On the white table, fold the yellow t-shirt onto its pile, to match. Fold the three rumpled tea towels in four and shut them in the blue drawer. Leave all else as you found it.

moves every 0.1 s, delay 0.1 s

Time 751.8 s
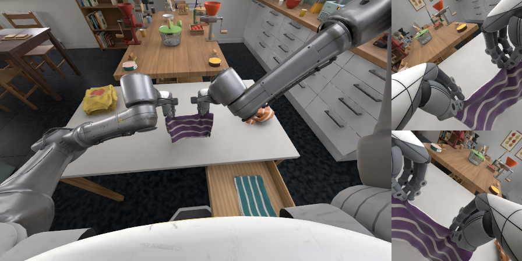C553 R505606351492600499480499598000t518547632i524562635m507561634r489557631e590508326 L471606348509600500495500400000t518452632i526439635m506441634r489444632e389597304

Rt501514494 Lt501486494
Rt501514494 Lt501486494
Rt501514494 Lt501486494 B498501495
Rt501514494 Lt501486494 B494503486
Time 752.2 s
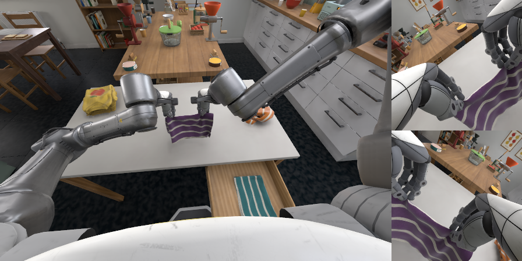C553 R505606351492600499480499598000t518547632i524562635m507561634r489557631e590508325 L471606348509600500496500400000t518452632i526439635m506441634r489444632e389597303

Rt501514494 Lt501486494 B490505476
Rt501514494 Lt501486494 B486508466
Rt501514494 Lt501486494 B482510456
R500499498t501514494 Lt501486494 B478512447
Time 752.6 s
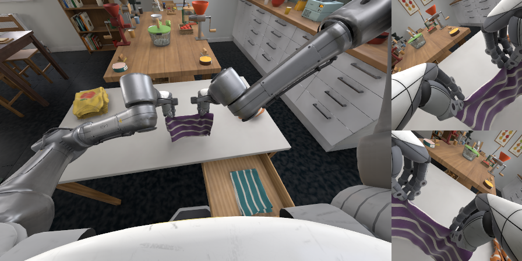C553 R505606351492600499480499598000t518547632i524562635m507561634r489557631e590508325 L471606348509600500496500400000t518452632i526439635m506441634r489444632e389597303

Rt501514494 Lt501486494 B474514439
Rt501514494 Lt501486494 B472516432
Rt501514494 Lt501486494 B470517427
Rt501514494 Lt501486494 B469518423
